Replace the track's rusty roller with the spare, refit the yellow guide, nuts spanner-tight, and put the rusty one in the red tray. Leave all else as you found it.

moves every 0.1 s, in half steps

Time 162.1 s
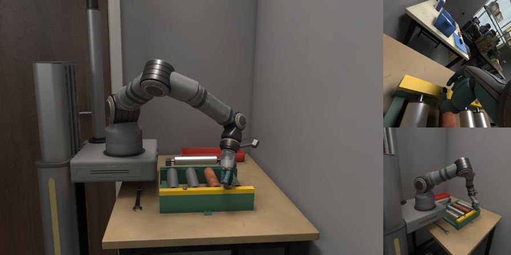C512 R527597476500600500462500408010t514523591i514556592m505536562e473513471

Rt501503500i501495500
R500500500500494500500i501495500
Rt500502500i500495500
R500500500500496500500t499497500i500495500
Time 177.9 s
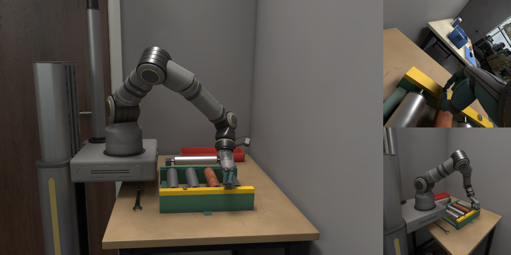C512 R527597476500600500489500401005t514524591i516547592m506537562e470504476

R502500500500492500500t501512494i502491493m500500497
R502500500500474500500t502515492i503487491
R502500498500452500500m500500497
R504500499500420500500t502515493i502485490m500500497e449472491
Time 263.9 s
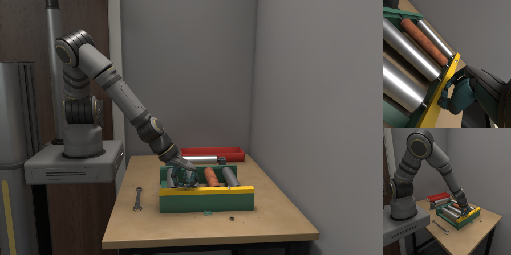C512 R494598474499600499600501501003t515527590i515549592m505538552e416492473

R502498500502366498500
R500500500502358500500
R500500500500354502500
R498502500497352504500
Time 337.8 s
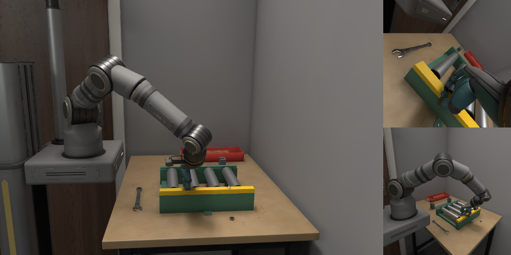C512 R494599474500600500485500599003t515528590i515549591m505538552e439510470

hold
hold
R500500498500522500500t501509497i502490495m500500501
R500500498500550500500t501514493i503486491
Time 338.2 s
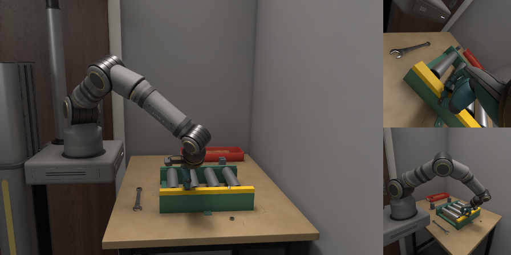C512 R494599474500600500490500600002t515528590i516548591m505538553e438510469

R500500498500590500500
R500500498500622500500t502514493i503486491
R501500496500644500500m500500499
R501500496500656500500
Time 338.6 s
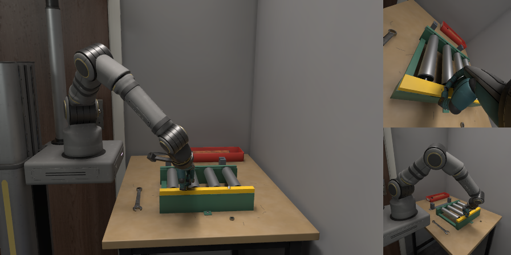C512 R494599474501600500552500585002t514528590i516547591m505538553e429502470

R500498498502658500500
R500498498502660500500
R498502498502658502500
R496502499499658504500
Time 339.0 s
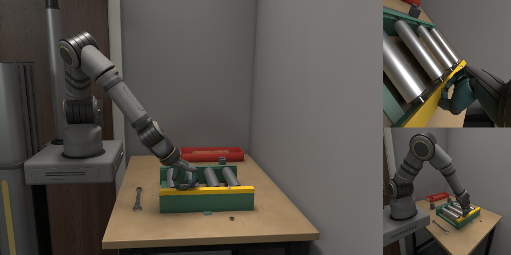C512 R494599473501600500597499525002t514527590i516546591m505538552e418494473

R496500499499658504500e460540448
R498498500500658502500
R498498500500658500500i503489494e550542474
R500498502498658498500
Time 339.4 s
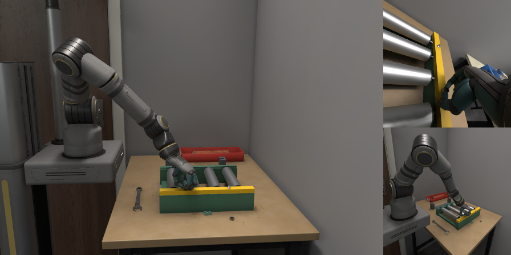C512 R493599473499600501574501433002t513527590i516546590m505538552e416499467

R500498502498660498500e606544506
R501498504496660499500
R501498504498660500500t504516492i503488492e607560516
R503500504498658502500
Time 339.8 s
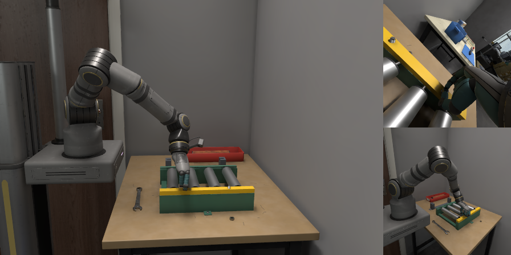C512 R492599473501600500496500400002t513527590i516546591m505538552e432506468

R503500504500658502500
R505500505500658502500e571570513
R505500505500660500500
R506500503500660500500
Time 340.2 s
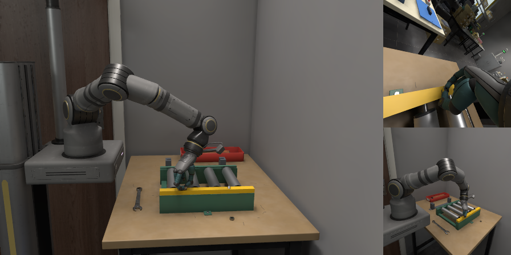C512 R492599474500600500428500430002t513528590i516547591m505538552e444516470

R506500501500660500500
R508500501500658500500
R508500499500658500500e491544475
R508500499500660500500
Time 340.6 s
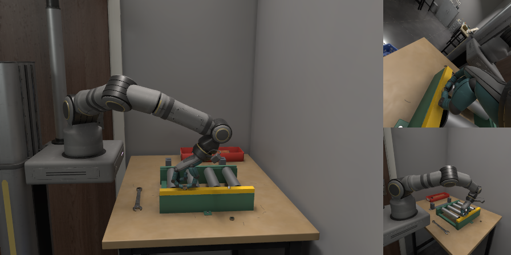C512 R493599475500600500402500521002t514528590i516547591m505538552e447524469

R508500497500660498500
R506500497500652500500t503512495i502490494e432512447
R506498497500612500500t501504498i501496498
Rt500499500i499500500
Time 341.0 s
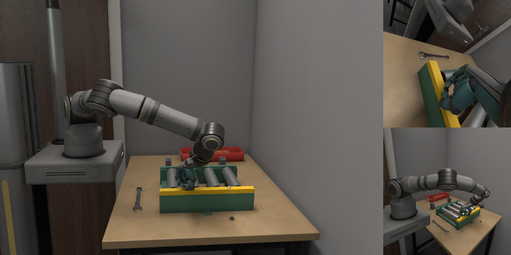C512 R493599475499600499443500582003t513527590i516548592m505538552e439526462

R504500497502524498500t500499500i499501500
R503500496500502498500t500498500i499501500
R502502498500478498500t501498499i500502499
R502502498500452498500t500494500i499506499m500500502
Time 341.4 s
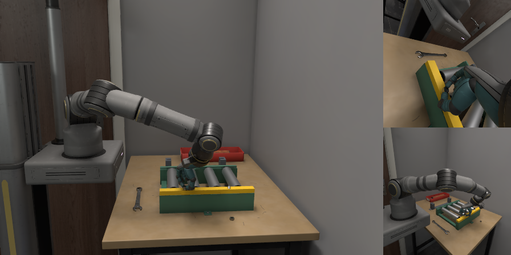C512 R493599474500600500443500582007t513525590i515551592m505538552e437527461

R502502500500414498500t500494500i499510499m500499505e543514526
R500500500500384500500t500497501m500499507
R498498500500364500500i500504500m500499506
R498498500498354502500t501500500m500500505
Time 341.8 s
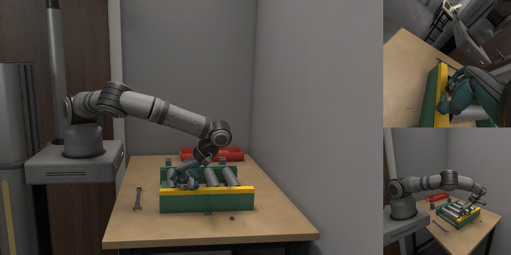C512 R493599474501600500406501534015t513521591i514559591m505536559e444528465

R498496500498352502500
R498498500498350502500m500500502
R498496498500350500500e489454509
R500498498500350500500m500500501
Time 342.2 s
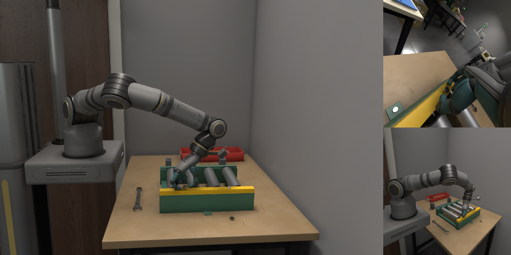C512 R493599474501600500411500453015t514520590i515559591m505536562e446522469

R500498498500352500500
R500498498500352502500e449444487
R500498498500352502500
R500498498500350502500e424446480
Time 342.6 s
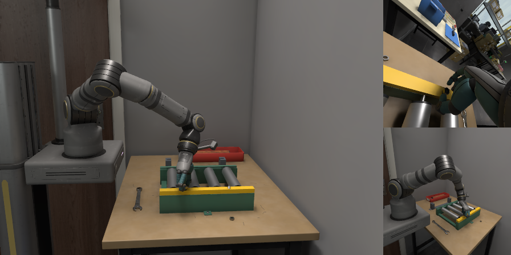C512 R493599473500600500464500407015t514520590i515559591m505537562e439513468

R500498498500350500500
R500498500500350500500e398450478
R500498500500352500500
R502498502500352500500e389468483
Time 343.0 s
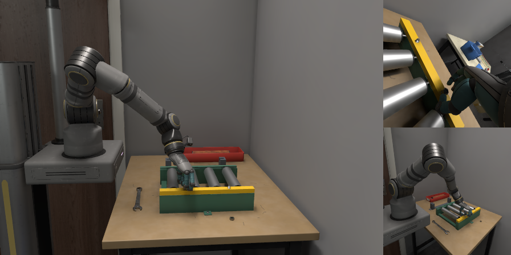C512 R493598473500600500553500415015t514520590i515559591m505537562e424505465

R502498502500350500500
R502500500500354500500
R500500500500370498500
R500500498502390498500
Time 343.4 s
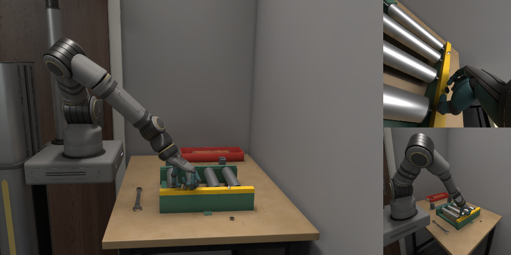C512 R493599474499600500595501469015t514520590i515559591m505537562e411500465

R504498499502408498500
R510492497501406496500e581446587
R512488498501390494500e579478559
R506490501500370498500
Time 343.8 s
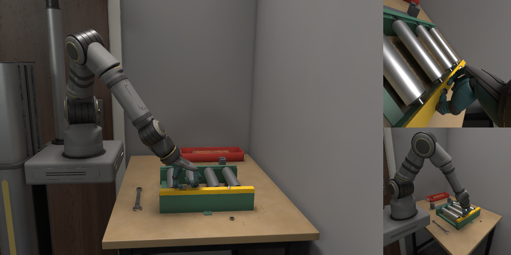C512 R495598473502600499595499532015t514520590i515559591m505537562e421491477

R498496502500358502500
R494500503499352504500
R494502501499352504500
R494502501499352504500
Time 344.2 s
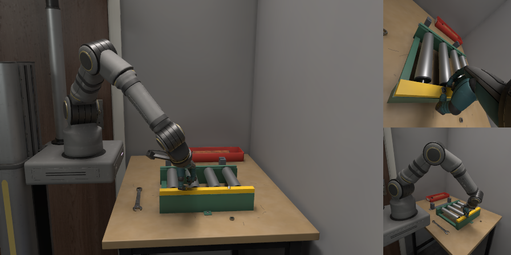C512 R495598474501600500542500591015t514520590i515559591m505537562e431498475

R496500501499352504500
R496500501500352502500
R498498502500352502500
R498498502500372502500
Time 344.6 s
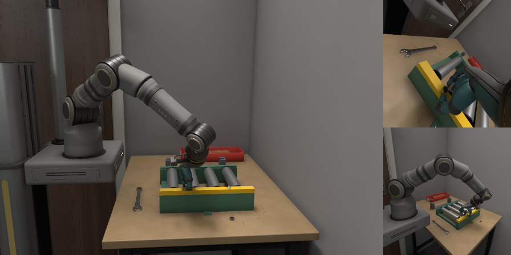C512 R494598474501600500462500593015t514520590i515559591m505537562e442509474

R498498502500416502500
R500498502500458502500
R500498500
hold
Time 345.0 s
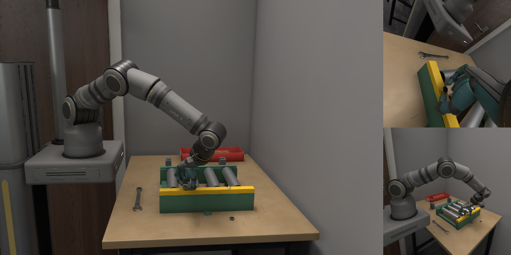C512 R494598474500600500439500579015t514520590i515559591m505537562e447513476

hold
R498500500500490500500t500502500i500498500
R498500502500480500500t500505500i500496500
Ri500496500
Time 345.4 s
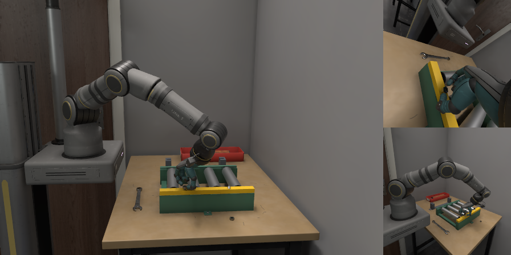C512 R493598474500600500436500577012t514522590i515557591m505537562e448513476

Ri500496500
R500500500500498500500i500495500
R500500500500502500500t500501500
R500500500500504500500t500502500i500495500
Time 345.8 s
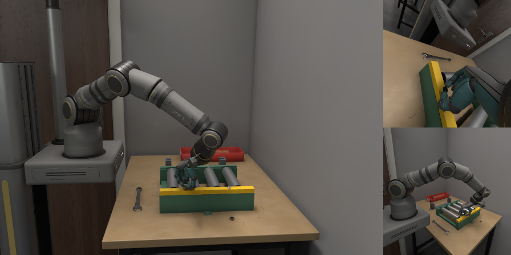C512 R493598474500600500433500574006t514526590i515551591m505537562e448513477

R500500500500504500500t501502500i501495500
R500498500500504500500t501503500i501495500
R500498498500508500500t500503500i500501500
R500500498500526500500t500502499i500497498
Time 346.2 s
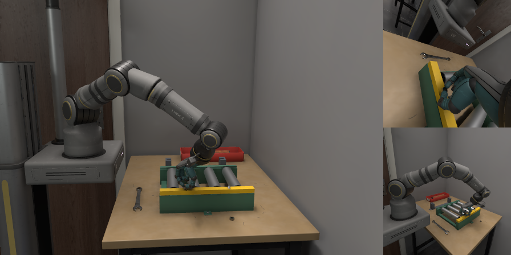C512 R493598474500600500434500575003t515527591i515549592m505537562e448513476

R502500498500550500500t501507496i502491495m500500498
R502500500500586500500t501504497i501493496m500500497
R502500498500616500500t501505497i501492496
R503500496500638500500t501506497i501492496m500500497
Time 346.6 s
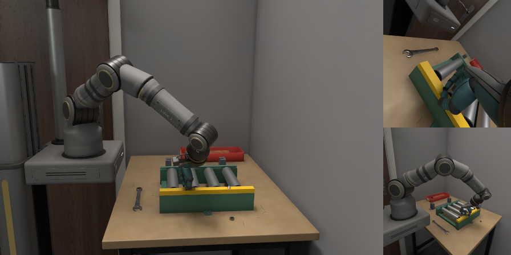C512 R494598474500600500476500597003t515527590i515549591m505537560e443510474

R503500496500648500500t501507497i502491496
R501500496502652500500t501508497m500500498
R501500496502654500500
R499500496502654500500t500510496i500490495m500500498
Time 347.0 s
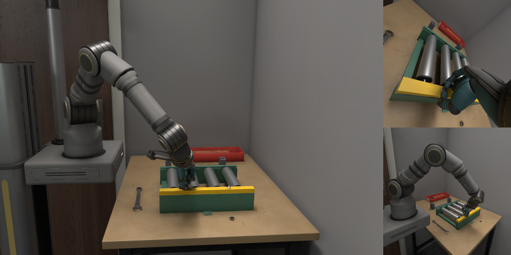C512 R494598474501600500555500584003t515527590i517548592m505537557e431499474

R499500496500650500500
R498500498500630500500t501512495i501490494
R496502497500606502500
R496504497500588502500t501514493i502489493
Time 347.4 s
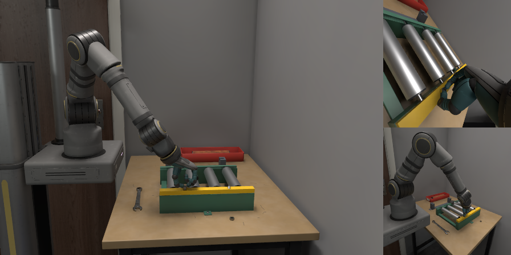C512 R494597473501600500596499528003t515526591i515547592m505537556e422491478

R494508501501580504500
R494508503501590504500i502488492m500501499e412568402
R496504501502606502500t502515492i501487491e425586395
R500498500500624498500
